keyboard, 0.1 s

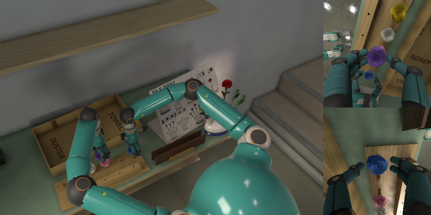R -152 1100 839, 0 100 1, 48 1 -88, 59, tips 0 -39 145, 12 37 146, -12 37 146. L -282 1008 743, 0 100 0, -76 0 65, 40, tips 0 29 145, 12 -28 146, -12 -28 146. Base. Camera 1159, -1 70 72, 100 1 0

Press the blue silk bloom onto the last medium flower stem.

R> x10 L> x15
